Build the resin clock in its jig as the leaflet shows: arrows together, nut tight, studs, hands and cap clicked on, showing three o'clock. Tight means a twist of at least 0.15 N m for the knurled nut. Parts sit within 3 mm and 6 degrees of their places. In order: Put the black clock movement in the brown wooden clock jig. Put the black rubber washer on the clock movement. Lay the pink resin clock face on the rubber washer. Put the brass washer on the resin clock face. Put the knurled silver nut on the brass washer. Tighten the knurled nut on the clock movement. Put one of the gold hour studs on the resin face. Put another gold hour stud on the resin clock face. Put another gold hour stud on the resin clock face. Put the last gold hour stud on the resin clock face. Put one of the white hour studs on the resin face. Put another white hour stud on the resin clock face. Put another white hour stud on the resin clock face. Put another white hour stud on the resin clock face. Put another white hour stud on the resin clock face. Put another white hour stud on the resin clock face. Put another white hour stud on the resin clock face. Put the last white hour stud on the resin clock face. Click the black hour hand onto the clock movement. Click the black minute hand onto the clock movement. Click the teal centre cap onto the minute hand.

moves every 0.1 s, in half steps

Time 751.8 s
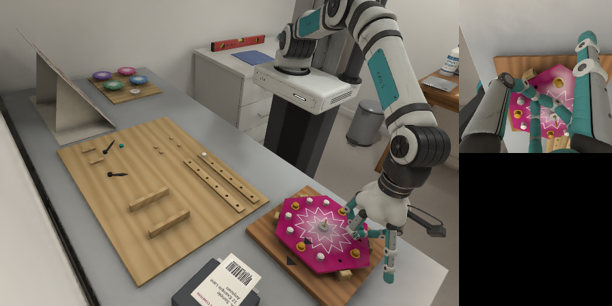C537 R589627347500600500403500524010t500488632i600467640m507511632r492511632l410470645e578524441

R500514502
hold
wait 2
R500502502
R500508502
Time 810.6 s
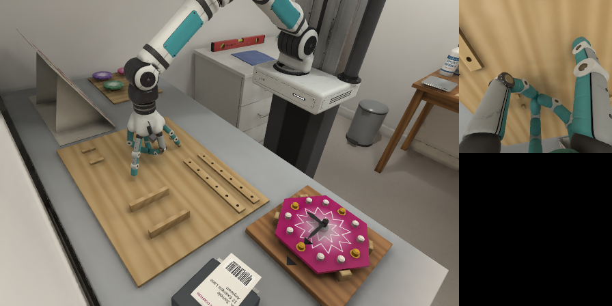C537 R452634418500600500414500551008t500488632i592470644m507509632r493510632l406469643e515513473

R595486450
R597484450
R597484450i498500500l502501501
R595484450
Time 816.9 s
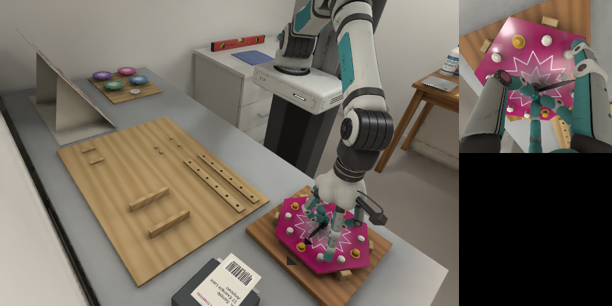C537 R568624354500600500414500551021t500481631i593470644m510515632r489515632l407470643e569515446

R500492504t500489501i513495492m507510501r493509501l487496492
R500482502t500489501i512496492m507509501r493509501l487496491
R500472502t500492501i511497491m506508501r494508501l490497493
R500452504t500495501m504505501l492497494
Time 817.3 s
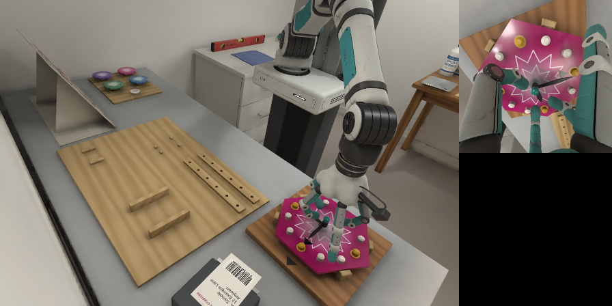C537 R568620354500600500414500551047t500469633i608465633m518525633r482525633l391465633e569514447

R498436508t500498501i506498495l495498495
R487432521
R476442539
R462460564
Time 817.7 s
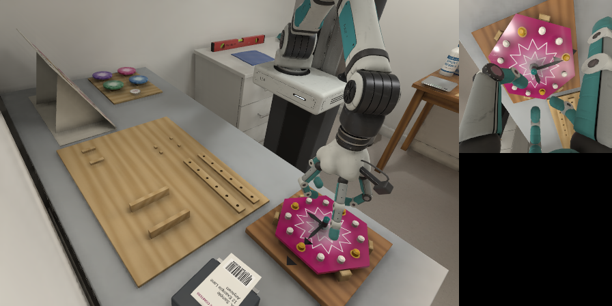C537 R564607360500600499414500551050t500467634i613463629m520527633r480527633l391465633e568506453

R451474583l498499498
R443482591
R443482591
R443484591
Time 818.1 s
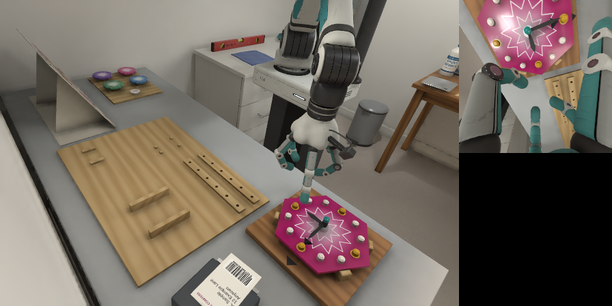C537 R553604379500600499414501551050t500467634i613463629m520527634r480527633l392465633e564494467

R445484593l496499496
R443484593
R445482591
R449484585
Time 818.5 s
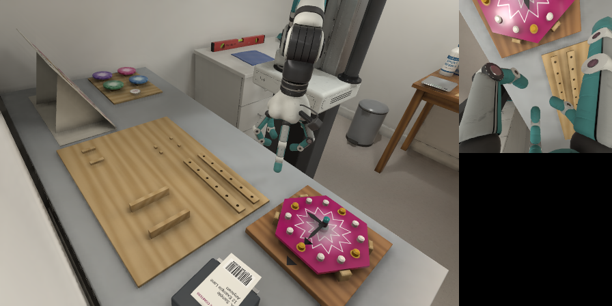C537 R541601398500600499414501551050t500467634i613463629m520527634r480527633l392465633e561486482

R454486575
R467490554
R480494533
R493496516l494498494
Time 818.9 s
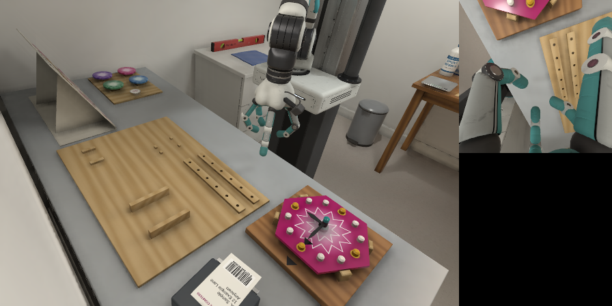C537 R535599408500600499414501551050t500467634i613463629m520527634r480527633l392465633e561483491

hold
R500498502l496499496
Rl496499496
hold
Rl496499496
R498498504
hold
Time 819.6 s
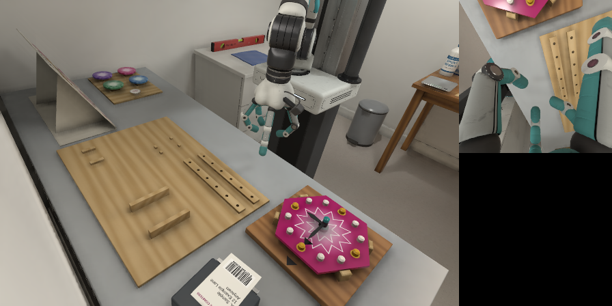C537 R535599408500600500414500551050t500467634i613463629m520527634r480527633l390465632e561483491

hold
hold
hold
hold
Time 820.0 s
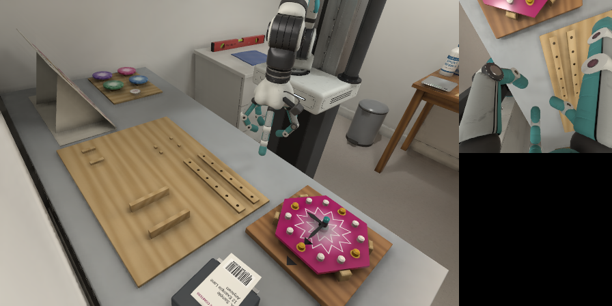C537 R534599408500600500414500551050t500467634i613463629m520527634r480527633l390465632e561483491

hold
hold
hold
